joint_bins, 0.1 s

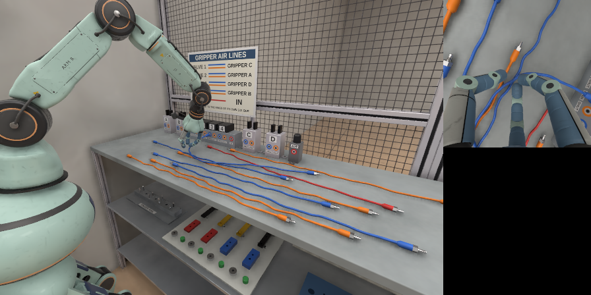R joints 20 33 97 34 55 -43, 491 -75 62, 5 43 -90, 100 -1 5, 15, tips 0 -27 146, 9 5 147, -8 5 147. Torso joints 286. Base. Camera -127 -748 366, 74 58 -34, 61 -79 -2

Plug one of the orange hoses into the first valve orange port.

128 128 128 128 128 128 27 128 128 128 128 128 128 128 128 128 128 128 128 128
